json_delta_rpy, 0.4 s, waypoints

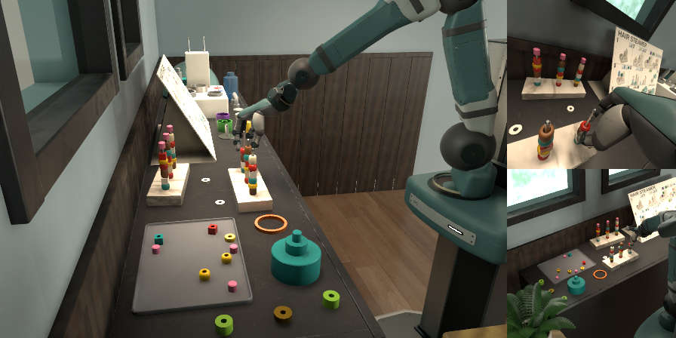R 520 -255 98, 29 18 -94, 55 -83 1, 13, tips 16 27 125, 16 67 125, 7 43 70. Base. Camera 802 690 454, -28 -88 -39, -95 31 0

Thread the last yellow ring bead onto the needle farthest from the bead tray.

{"arm": {"position": {"x": 0.0, "y": 0.0, "z": 2.0}, "rotation": {"roll": 0.3, "pitch": 0.2, "yaw": 0.5}, "grip": 0.15, "thumb": {"thumb_x": -1.0, "thumb_y": 0.0, "thumb_z": 0.0}, "middle": {"middle_x": -0.7, "middle_y": 0.7, "middle_z": 4.2}}}
